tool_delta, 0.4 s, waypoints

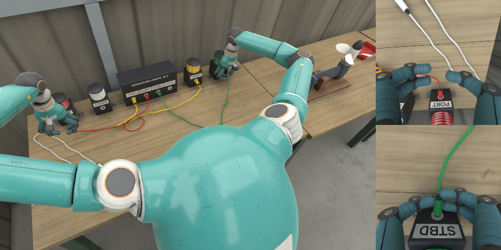R 206 764 914, -4 100 3, -86 -2 -51, 7, tips 0 -13 129, 12 10 130, -12 12 131. L -438 684 494, 0 100 1, -95 0 -31, 22, tips 0 20 130, 12 -19 130, -12 -19 131. Base. Camera 1614, 2 79 62, 100 -2 0

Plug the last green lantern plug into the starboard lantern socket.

R487499501500499500493t500510495i500492496m500490495 L499500500500500500501t500500499i500500500m500500500 B500500500
